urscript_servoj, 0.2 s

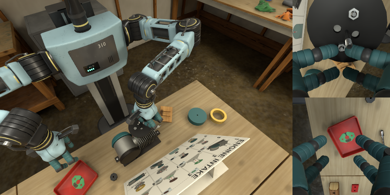R joints 119 67 -109 118 104 -92 49, 411 -266 216, 0 0 -100, 100 0 0, 41, tips 18 -29 131, 19 29 131, -19 28 131, -19 -29 131. L joints 102 25 -96 100 100 -87 90, 441 44 177, 0 0 -100, -96 -28 0, 7, tips 19 12 109, 19 -11 109, -19 -10 107, -19 10 108. Torso joints 653. Base. Camera 706 -87 723, -54 28 -79, 54 84 -7
servoj([2.0856, 1.1697, -1.8979, 2.0589, 1.8132, -1.6088, 0.8623]) # right
rq_move(160) # right
set_thumb([0.018, -0.029, 0.131]) # right
set_index([0.019, 0.029, 0.131]) # right
set_middle([-0.019, 0.028, 0.131]) # right
set_ring([-0.019, -0.029, 0.131]) # right
servoj([1.7730, 0.4446, -1.6830, 1.7433, 1.7418, -1.5142, 1.5728]) # left
rq_move(240) # left
set_thumb([0.019, 0.012, 0.109]) # left
set_index([0.019, -0.011, 0.109]) # left
set_middle([-0.019, -0.010, 0.107]) # left
set_ring([-0.019, 0.010, 0.108]) # left
set_torso([0.653])
set_base([0.000, 0.000, 0.0000])

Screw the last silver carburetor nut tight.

servoj([2.0863, 1.1697, -1.8974, 2.0588, 1.8136, -1.6097, 0.8622]) # right
set_middle([-0.019, 0.029, 0.131]) # right
servoj([1.7982, 0.4281, -1.7053, 1.7656, 1.7628, -1.4947, 2.2770]) # left
set_thumb([0.019, 0.011, 0.109]) # left
set_middle([-0.019, -0.011, 0.108]) # left
set_ring([-0.019, 0.011, 0.108]) # left
set_base([0.000, 0.000, 0.0001])
